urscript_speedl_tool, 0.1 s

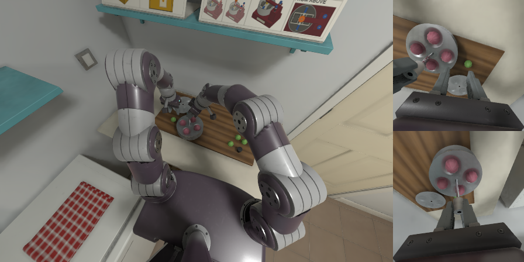R -33 567 474, -41 88 23, -46 1 -89, 23. L -128 576 506, 4 99 13, -95 0 31, 41. Base. Head 18 57. Camera 767, 0 84 54, 100 0 0

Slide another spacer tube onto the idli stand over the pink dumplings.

speedl(in_tool([0.037, 0.000, 0.085, 0.00, 0.00, 0.00]), a=5) # right
rq_move(213) # right
speedl(in_tool([0.000, 0.000, 0.000, 0.00, 0.00, 0.00]), a=5) # left
rq_move(145) # left
set_base([0.000, 0.000, 0.00])
set_head([0.00, 0.00])
